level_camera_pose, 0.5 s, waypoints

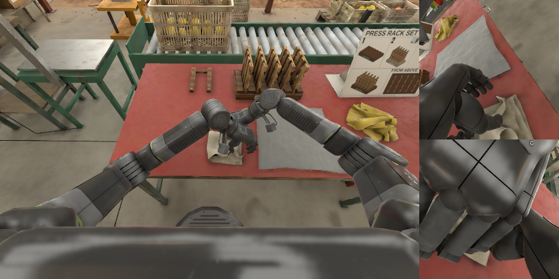R 109 586 386, 0 100 0, -100 0 -2, 0, tips 12 49 120, 22 56 125, 3 58 126, -13 51 122, -28 53 109. L 120 552 292, -1 100 -1, -100 -1 -2, 48, tips 15 -16 124, 21 -78 125, 4 -78 125, -13 -79 122, -27 -81 109. Base. Head 0 57. Camera 1415, 0 85 53, 100 0 0
R527647347500600500400500498000t500500500i500500500m500500500r500500500l500500500 L530638323499600499400499498048t500500500i500500500m500500500r500500500l500500500 B500500500 E500500

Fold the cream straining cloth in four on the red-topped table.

Rt508531480i497478489m501486493 L531648323500600500400500498048 E501500
